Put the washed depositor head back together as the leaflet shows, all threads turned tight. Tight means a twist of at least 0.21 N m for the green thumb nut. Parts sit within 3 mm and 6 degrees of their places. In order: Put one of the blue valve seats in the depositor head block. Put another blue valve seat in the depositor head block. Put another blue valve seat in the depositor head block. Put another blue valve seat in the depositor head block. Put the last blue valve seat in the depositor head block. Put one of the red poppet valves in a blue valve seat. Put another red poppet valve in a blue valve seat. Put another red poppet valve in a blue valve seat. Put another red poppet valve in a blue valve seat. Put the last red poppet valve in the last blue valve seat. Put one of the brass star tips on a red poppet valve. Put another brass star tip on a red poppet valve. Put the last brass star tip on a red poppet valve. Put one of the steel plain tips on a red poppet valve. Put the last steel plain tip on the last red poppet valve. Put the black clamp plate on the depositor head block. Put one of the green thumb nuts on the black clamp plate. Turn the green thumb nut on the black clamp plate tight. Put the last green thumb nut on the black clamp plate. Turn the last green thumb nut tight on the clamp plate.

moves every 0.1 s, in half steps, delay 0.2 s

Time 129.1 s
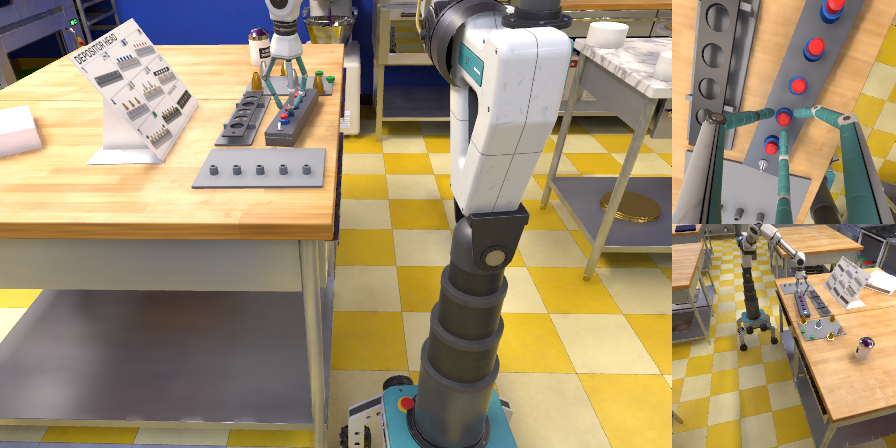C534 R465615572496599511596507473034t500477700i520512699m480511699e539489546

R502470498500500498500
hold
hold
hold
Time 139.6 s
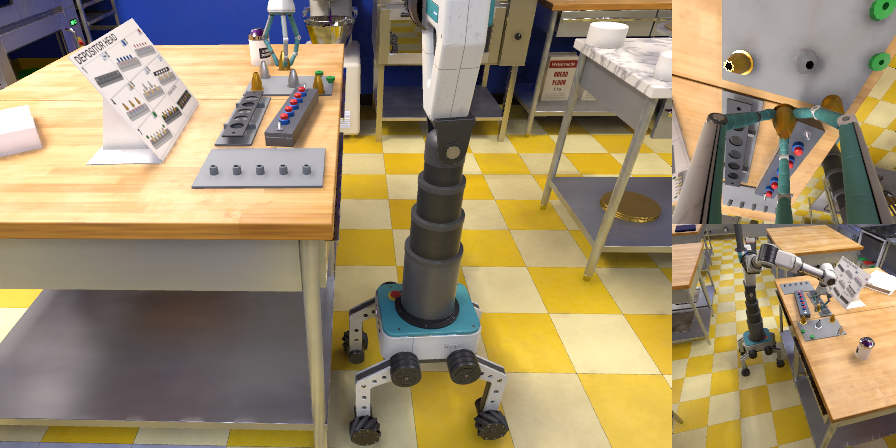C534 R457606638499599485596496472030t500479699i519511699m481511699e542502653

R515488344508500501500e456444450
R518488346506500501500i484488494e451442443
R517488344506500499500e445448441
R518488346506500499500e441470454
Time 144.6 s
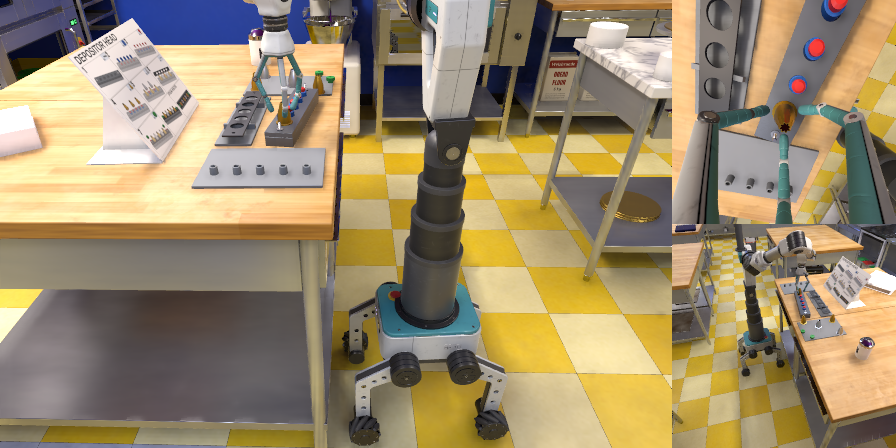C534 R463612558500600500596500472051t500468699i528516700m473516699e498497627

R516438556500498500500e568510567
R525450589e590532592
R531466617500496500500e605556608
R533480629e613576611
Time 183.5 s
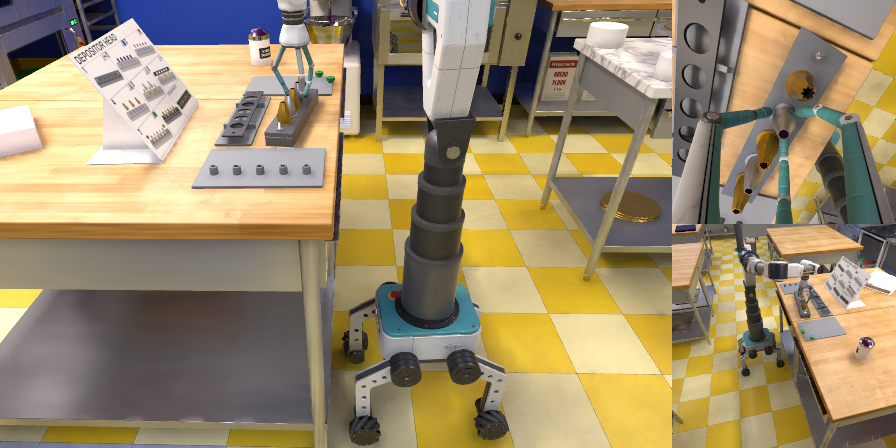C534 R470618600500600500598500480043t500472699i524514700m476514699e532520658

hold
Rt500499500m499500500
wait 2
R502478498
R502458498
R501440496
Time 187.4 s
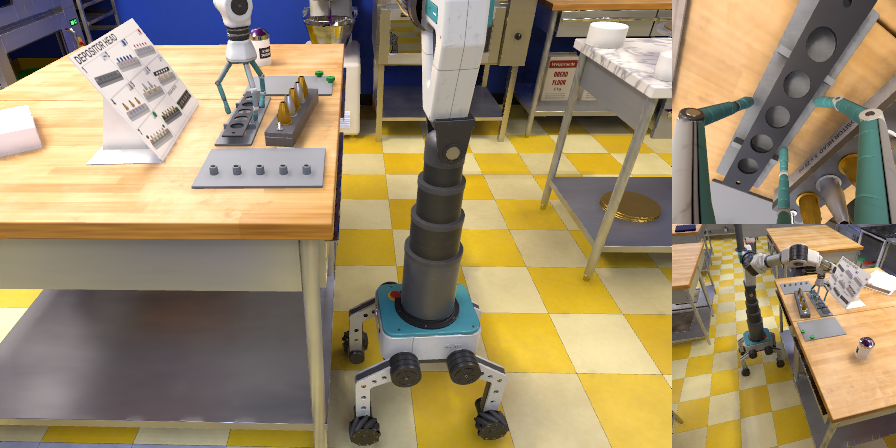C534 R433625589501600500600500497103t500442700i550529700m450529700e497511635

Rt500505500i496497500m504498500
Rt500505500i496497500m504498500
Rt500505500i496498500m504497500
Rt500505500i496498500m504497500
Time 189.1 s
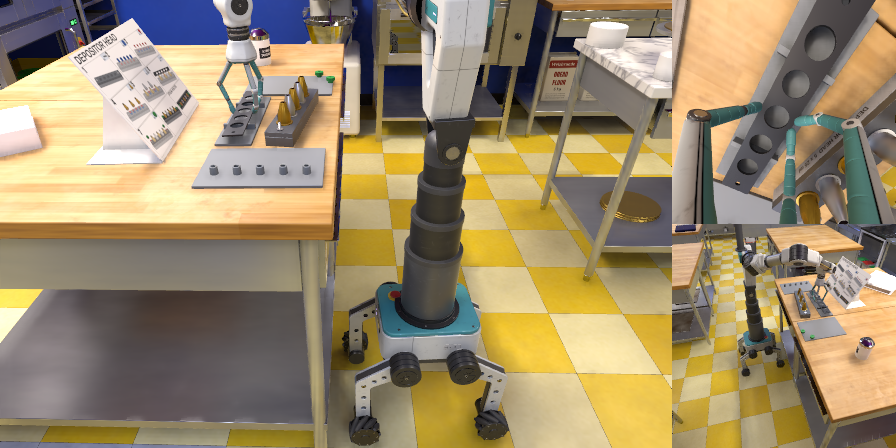C534 R434625589501600500600499497044t500457699i510519694m490519694e497511635

R514418498500504502500i503472497m498472496
R530406496500506500500i484480492m516480491
R554408494500508500500e555476530
R577420491500508500500i485481492m515481492
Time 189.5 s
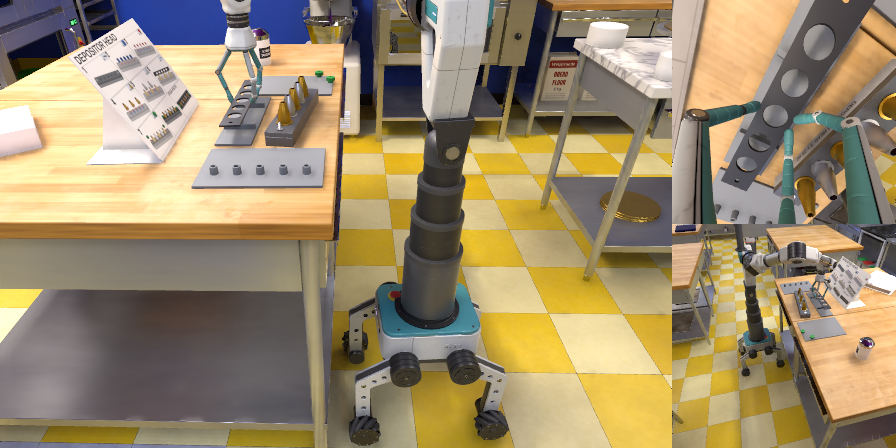C534 R434615589500600500600500495045t500454699i512516695m488516695e500507636

R598444490500510500500
R609464488500510500500
R613482487500510498500
R613490487500510498500
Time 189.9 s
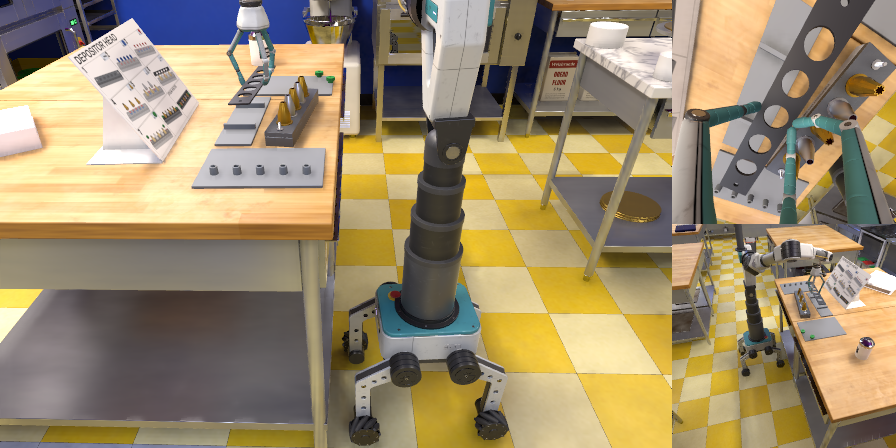C534 R446604588499600500600500491042t500456698i506518694m493518693e510503641

R605498488502508498500e558522540
R593502488
R573508491
R553512492500502498500
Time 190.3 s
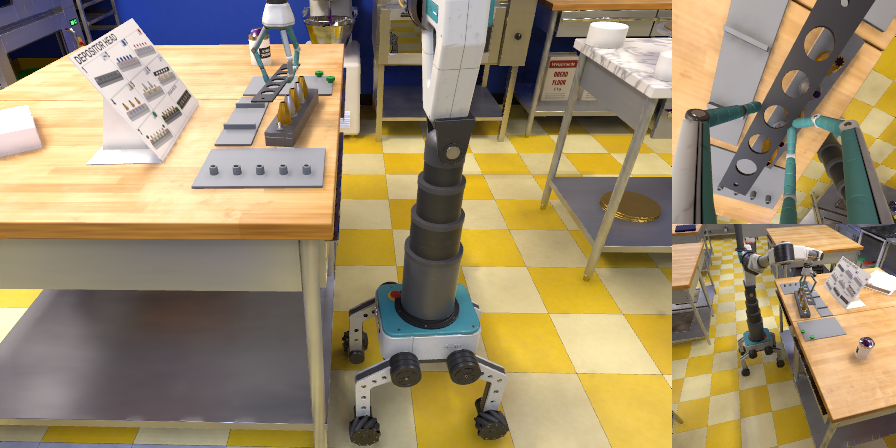C534 R463603586500600500599500486042t500456698i506518694m494518693e521504647

R534510495
hold
hold
hold
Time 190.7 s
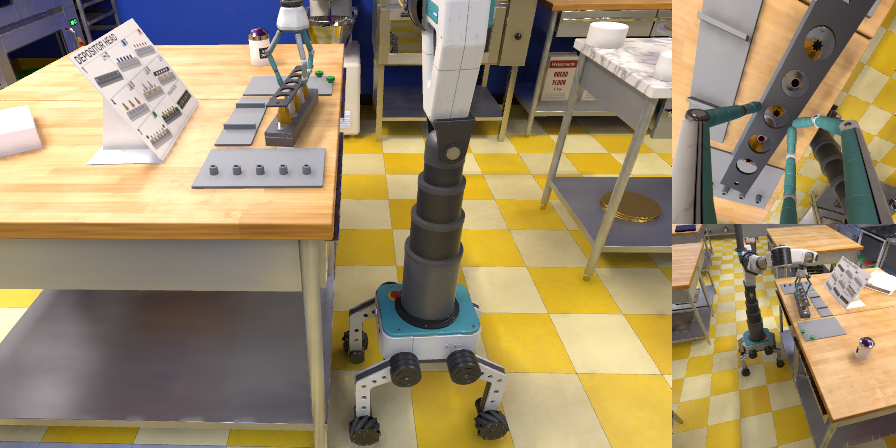C534 R471605585500600500599500484042t500456698i506518694m494518693e525506650

hold
R498510498
R496522499498500500500
R496534499
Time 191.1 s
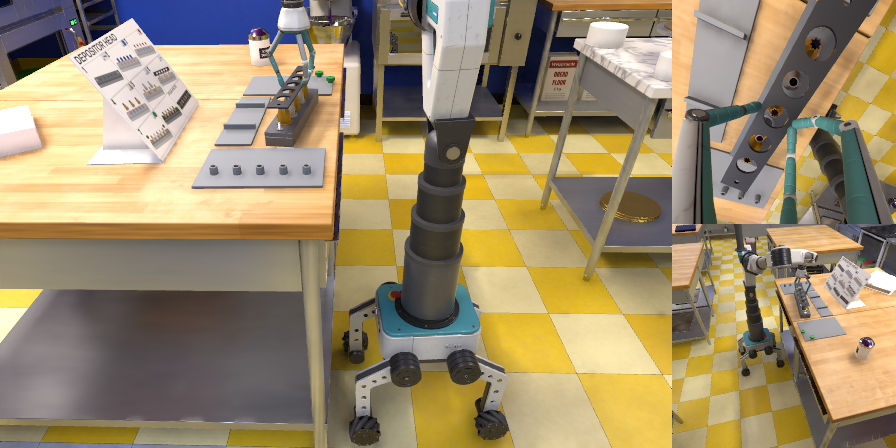C534 R472605585501600500599499484042t500456698i505518693m494518693e526507650

R498540500
R500540500498500502500
R502538498
R504526497
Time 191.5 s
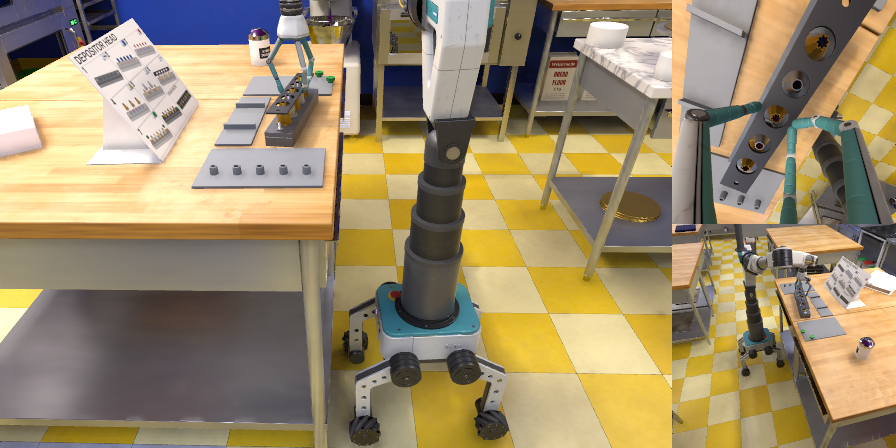C534 R471611585501600499599499484042t500456698i505518693m494518693e524508650

hold
hold
hold
hold
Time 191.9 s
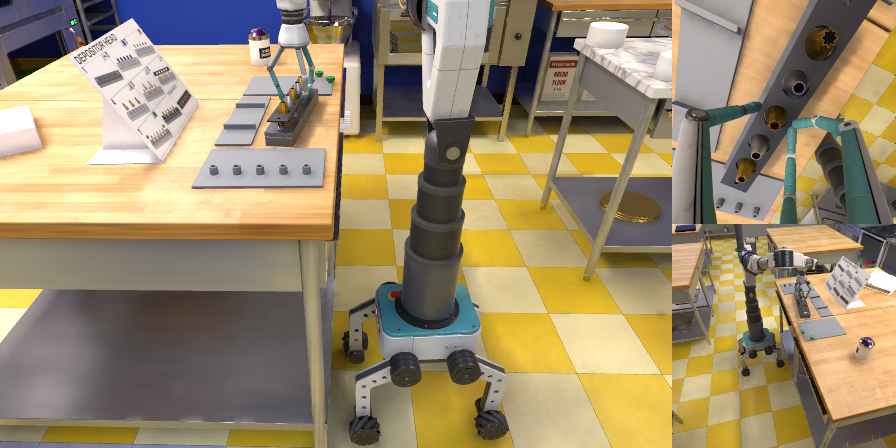C534 R471615586500600498599499484042t500456698i505518693m494518693e523509650

R501500496502500500500
R501504496504500499500
R501508496
R502510498
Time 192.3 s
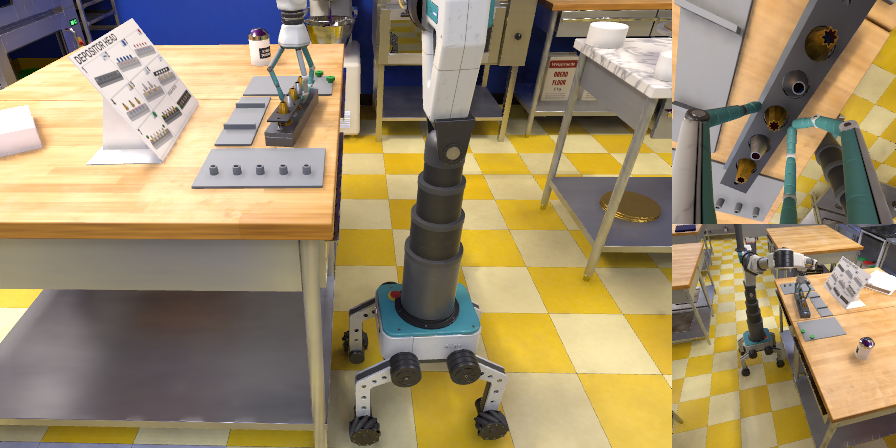C534 R471616585500600499599499484042t500456698i505518693m494518693e522509650

hold
hold
hold
hold
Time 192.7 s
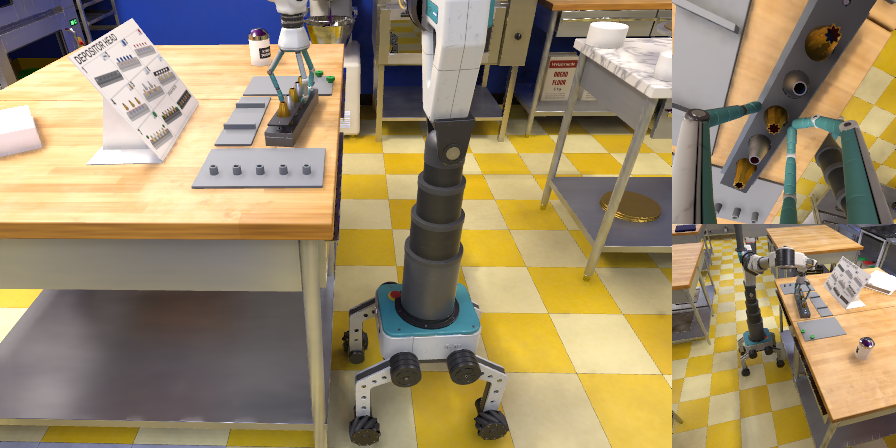C534 R471617586501600500599499484042t500456698i505518693m494518693e520509649

R502502498
R502510498
R502514498
R502516498t500536492i490483494m511483494
Rt500526496i499489499m501489499
Rt500507500i520501505m481501505
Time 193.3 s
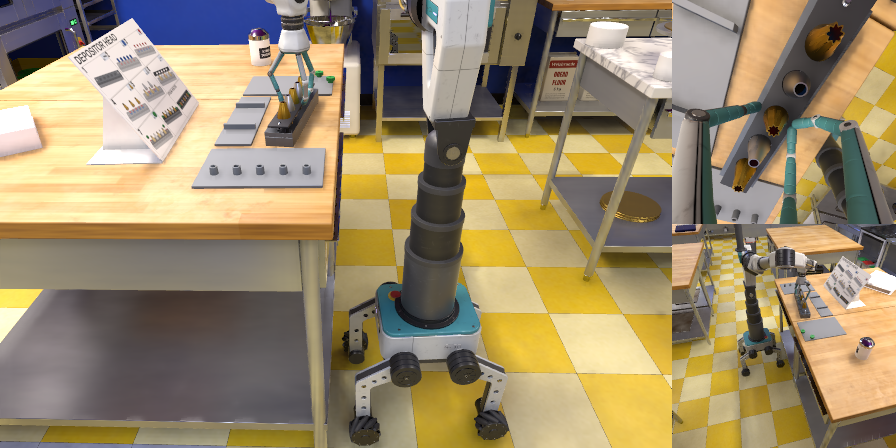C534 R471619586501600500599499484042t500456698i505518693m494518693e520509649

Rt500493501i535509506m466509506
Rt500491501i538510505m462510505
Rt500491501i529508501m471508501
R502500498t500497500i515501500m485501500
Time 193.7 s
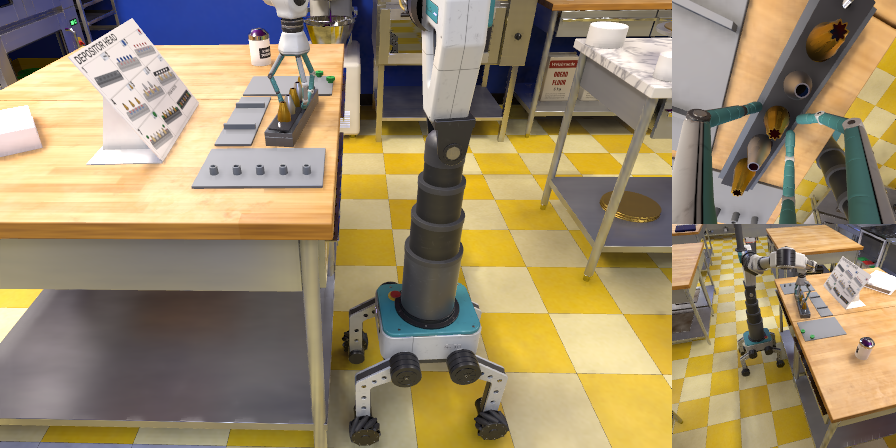C534 R471620585501600500599499484059t500455699i523522698m477522698e519509649

Ri504498500m497498500
Rt500501500i496497500m504498500
Rt500503500i496499500
Rt500513499i484492499m515492499
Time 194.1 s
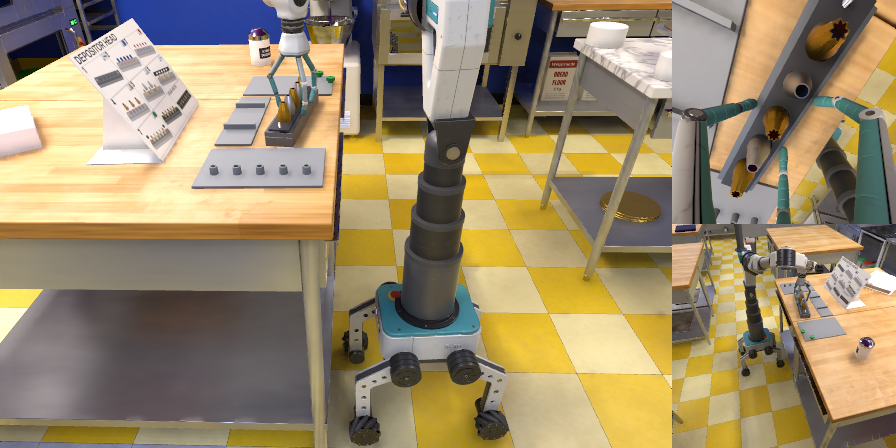C534 R471621586501600500599499484098t500448699i550528699m450527699e519509649

Rt500522497i474485497m525485497
Rt500516498i480487498m519487498
Rt500511499i494491499m508491499
Rt500508500i499494500m504494500
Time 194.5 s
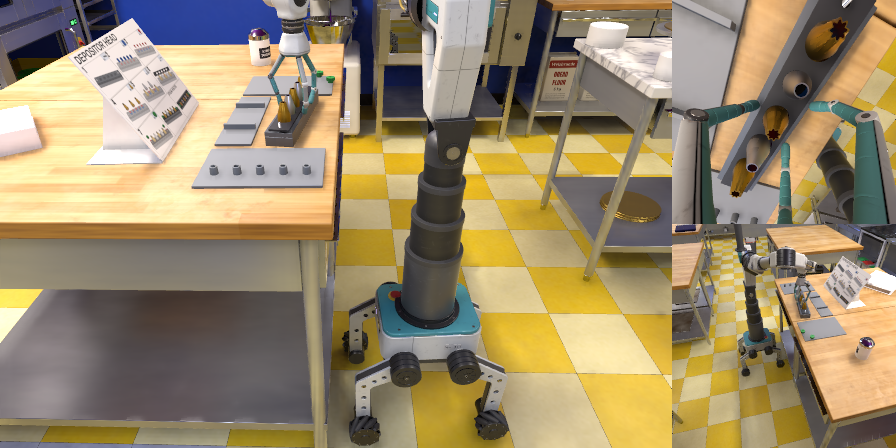C534 R471621585501600500599499484082t500451699i537527699m461527699e519509649

Rt500505500i502495500m500496500
Rt500503500i504497500m498497500
Rt500502500i506498500m496498500
Rt500501500i507499500m495499500
R502494498t500499500i506499500m494499500
R502478498i504499500m496499500
R502458498i503499500m497500500
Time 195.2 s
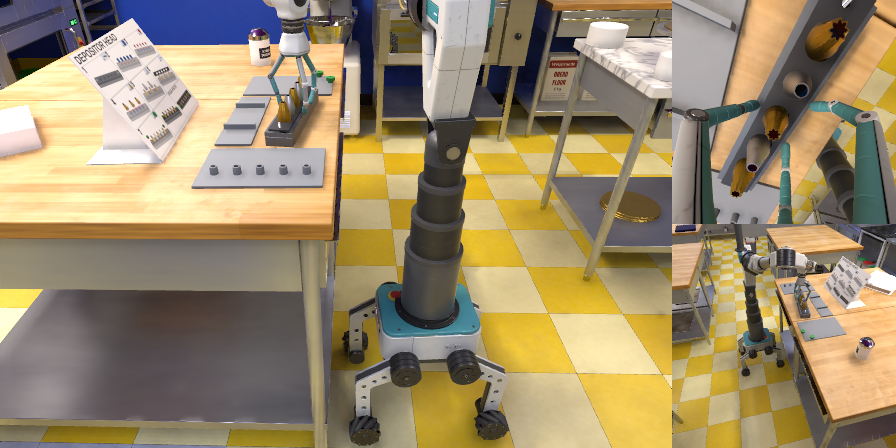C534 R471620585501600500599499484086t500451699i542527699m458527699e519509649

R502442498t500498500i500499500m500499500
R504434497t500503500i497498500m503498500e530500514
R505430503t500509500i492496500m508495500
R506432513t500512500i489494500m511494500
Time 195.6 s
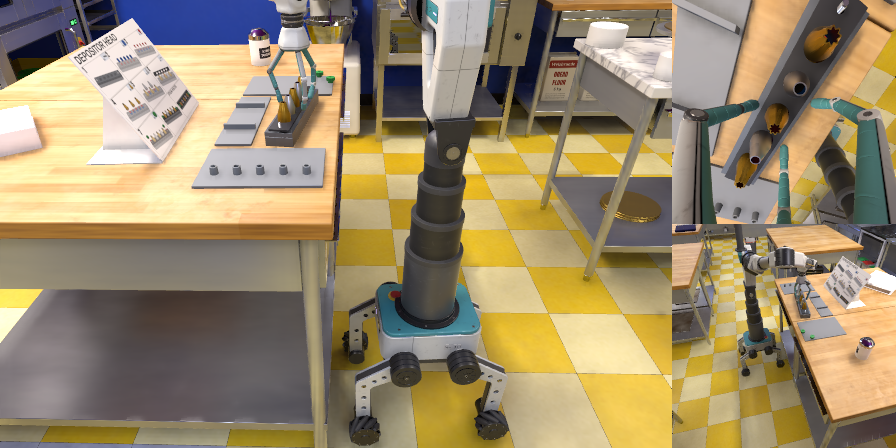C534 R471616586500600500599500484091t500450699i546526699m454526699e521508649

R513440549t500512500i490494500m510494500
R524452583t500512500i490494500m510494500
R530470605t500505500i490494500m510494500
R532484608t500505500i496498500m504498500
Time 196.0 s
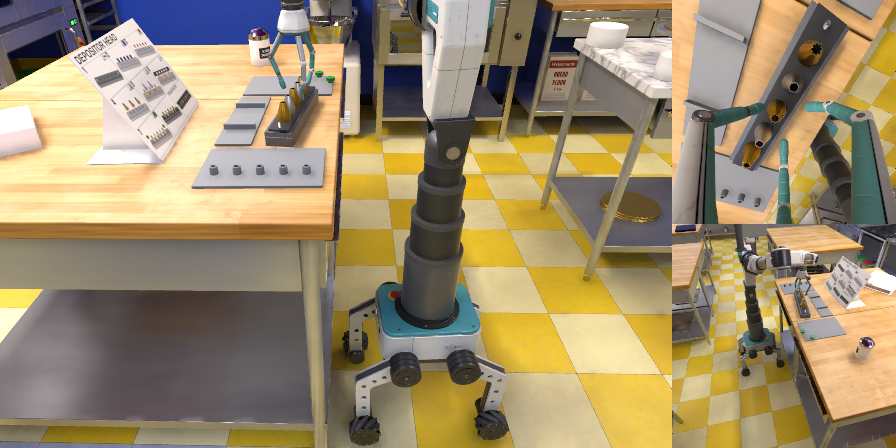C534 R471605588500600500599500484065t500463700i535520699m465520699e528509652

R529494603502498500500i496498500m504498500
R526498595t500506499i495497499m505497499e549752527
R526500593t500501500i499500500m501500500e537736505
R528500595t500499500i500500501m500500501e539680490
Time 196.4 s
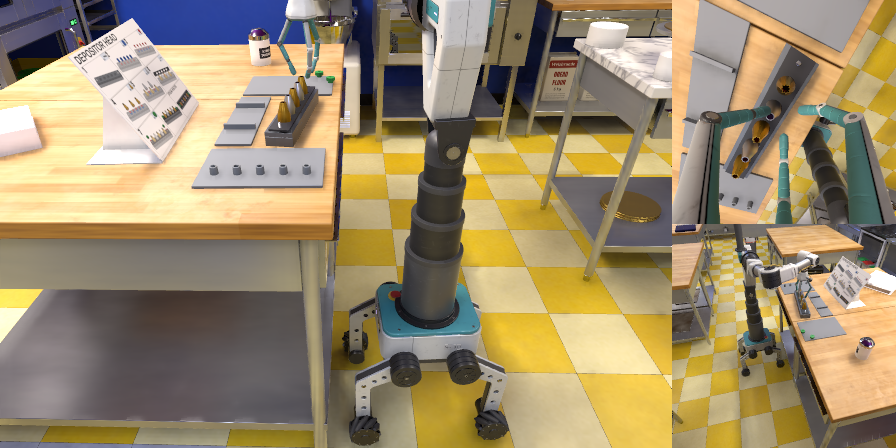C534 R476601605500600499599500484047t500471700i527515699m473515699e544531663

R533500602i501500501m499501501e561612491
R536498606e574558495
R537498616e583522498
R537498626e589508499
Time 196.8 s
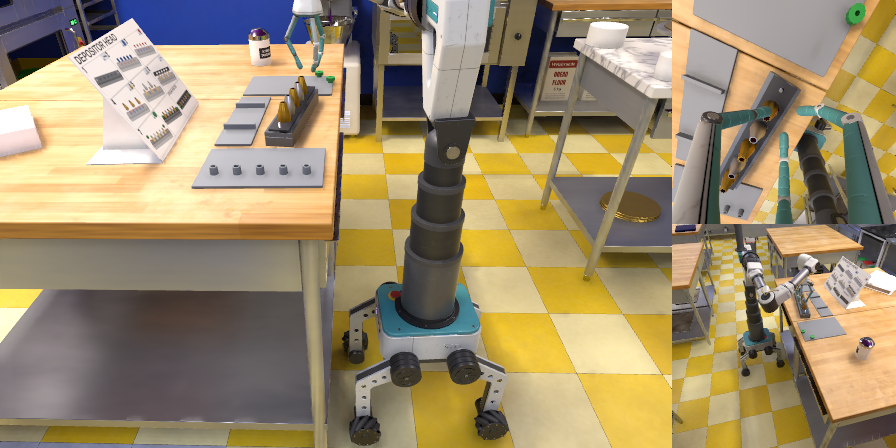C534 R479602620500600499599500485044t500472699i525514700m475514700e550563663

R538500636e589502497
R539500642502498500500e580502494
R539510642e573510491
R539528638e565518488
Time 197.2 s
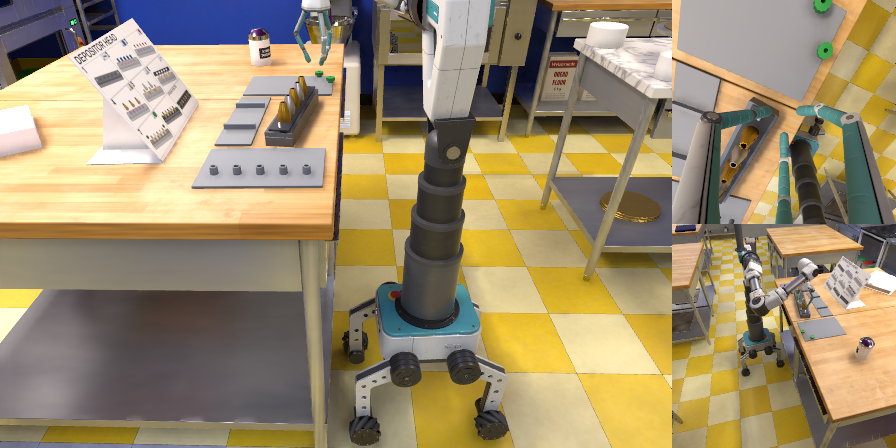C534 R485602639500600499599500485044t500472699i525514700m475515700e563566662

R534552618
R528578593
R521584562
R513580532
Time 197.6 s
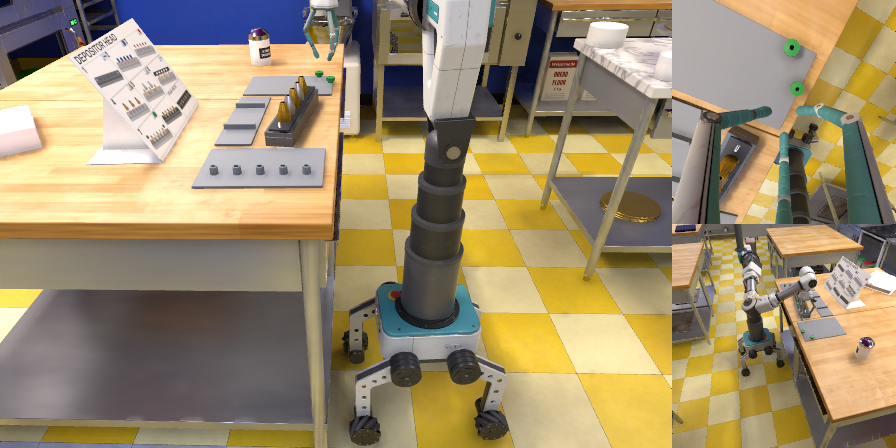C534 R491606661500600499599500486044t500472699i525514700m475515700e573568661

R506556513
R503532504
hold
R502502498
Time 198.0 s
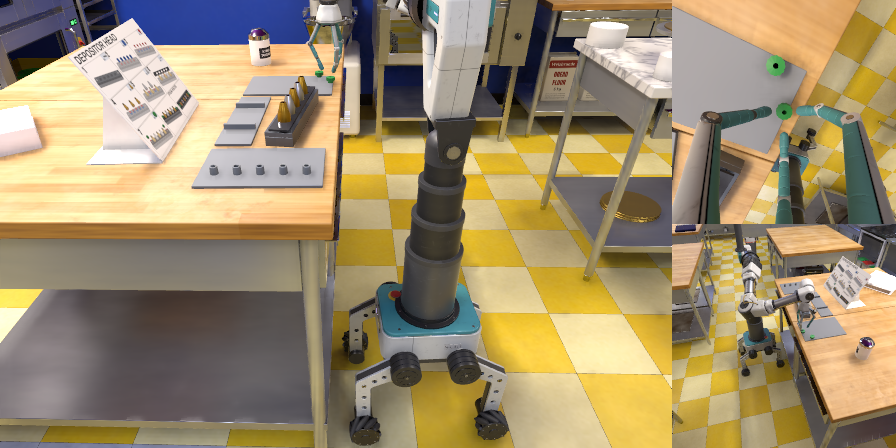C534 R494619669500600500599499486044t500472699i525514700m475515700e578572659

hold
hold
R502498498
R502510498
R502522498
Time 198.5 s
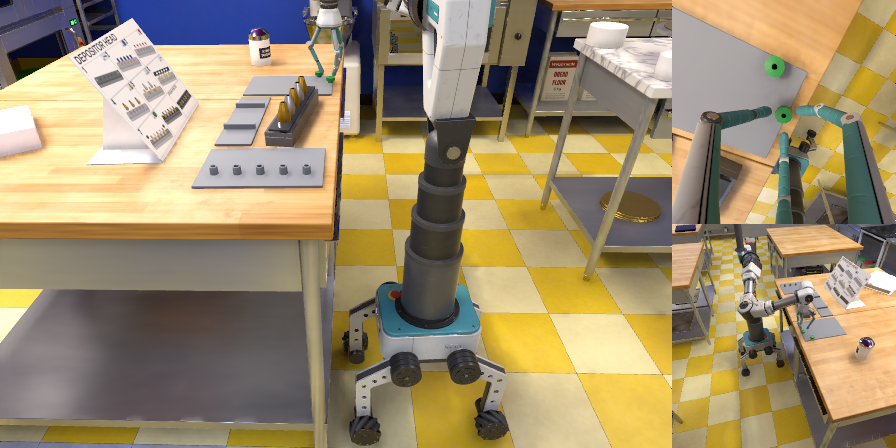C534 R494621669500600500599500486044t500472699i525514700m475515700e579573658

R502530498
R502530498
R502520498
R501510496
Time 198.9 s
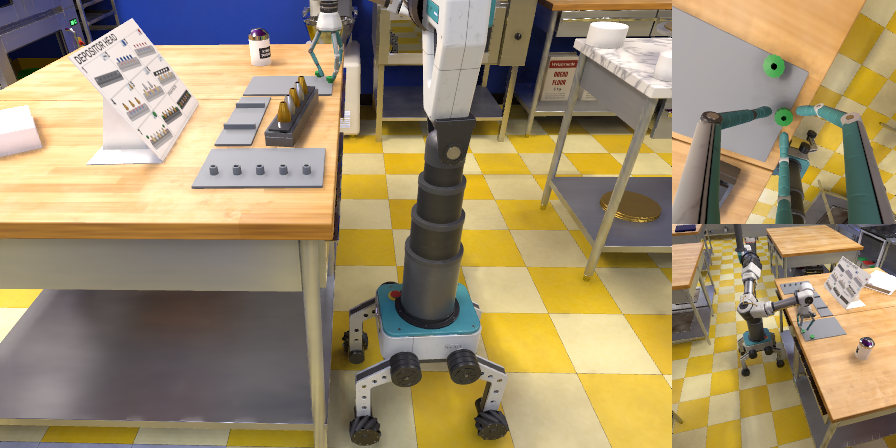C534 R494624669500600500599500486044t500472699i525514700m475515700e579573658

hold
hold
hold
hold
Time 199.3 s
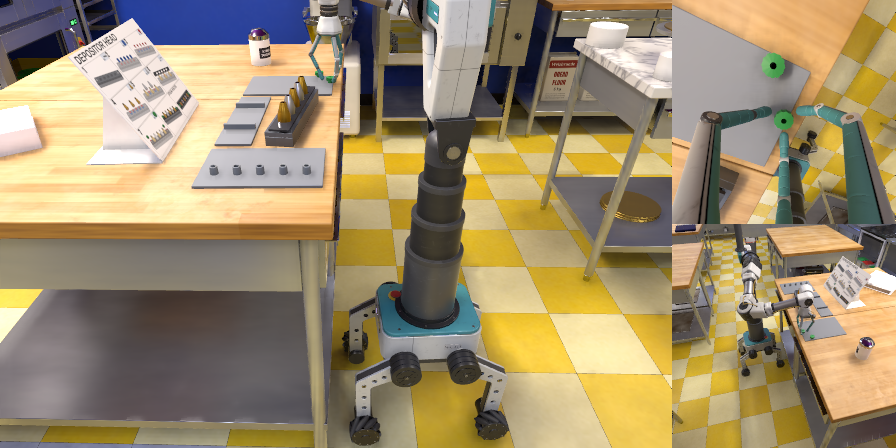C534 R494626669500600500599500486044t500472699i525514700m475515700e580574658

Rt500505500i495497499m505497499
hold
Rt500504500i495498500m505497500
Rt500504500i496498500m504498500
Rt500504500i496498500m504498500
Rt500504500i496498500m504497500
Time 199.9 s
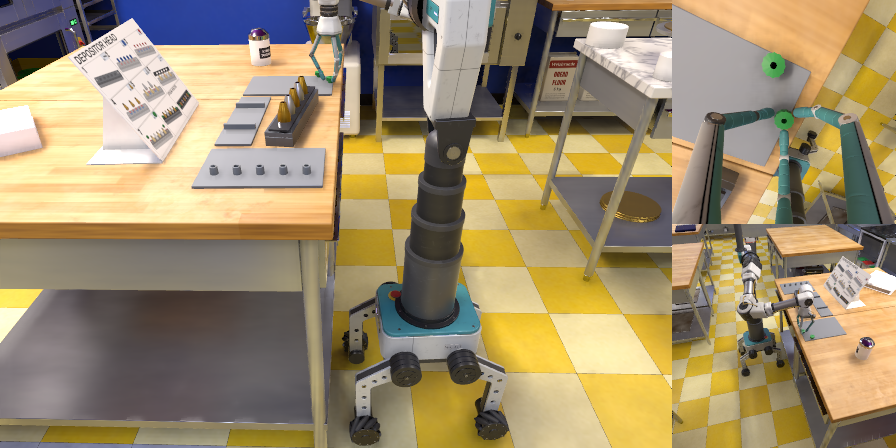C534 R494626669500600500599500486033t500477699i520511699m480512699e580574658

Rt500504500i496498500m504497500
Rt500502499i497498499m503498499
Rt500507497i491494496m509495496
Rt500512496i485491494m516491494
